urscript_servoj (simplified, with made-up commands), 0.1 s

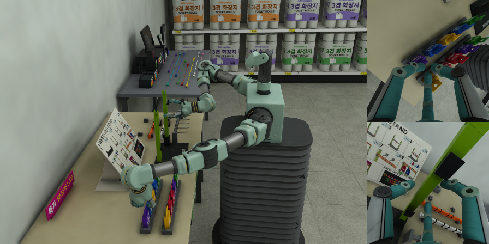R joints 104 36 -125 141 36 -113 -118, 548 -139 217, 98 11 -18, 11 -99 2, 62, tips 0 -39 147, 33 19 147, -33 19 147. L joints 97 59 -106 31 -96 124 -156, 496 558 132, 3 -49 -87, 5 -87 49, 15, tips 0 16 146, 13 -7 146, -13 -8 146. Torso joints 262. Base. Camera 128 1670 1052, 16 -89 -44, -99 -16 -3
right: servoj([1.8205, 0.6343, -2.1772, 2.4541, 0.6314, -1.9691, -2.0578])
right: rq_move(145)
right: set_thumb([0.000, -0.039, 0.147])
right: set_index([0.033, 0.019, 0.147])
right: set_middle([-0.033, 0.019, 0.147])
left: servoj([1.6936, 1.0258, -1.8435, 0.5459, -1.6842, 2.1678, -2.7254])
left: rq_move(229)
left: set_thumb([0.000, 0.016, 0.146])
left: set_index([0.013, -0.007, 0.146])
left: set_middle([-0.013, -0.008, 0.146])
set_torso([0.262])
set_base([0.000, 0.000, 0.0000])

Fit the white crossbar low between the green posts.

right: servoj([1.8297, 0.6333, -2.1708, 2.4576, 0.6586, -1.9643, -2.0615])
right: rq_move(148)
right: set_thumb([0.000, -0.036, 0.147])
right: set_index([0.031, 0.018, 0.147])
right: set_middle([-0.031, 0.018, 0.147])
left: servoj([1.6935, 1.0255, -1.8439, 0.5450, -1.6844, 2.1685, -2.7263])
left: rq_move(228)
left: set_thumb([0.000, 0.016, 0.147])
left: set_index([0.014, -0.008, 0.147])
left: set_middle([-0.014, -0.008, 0.147])
set_base([0.000, 0.000, -0.0004])
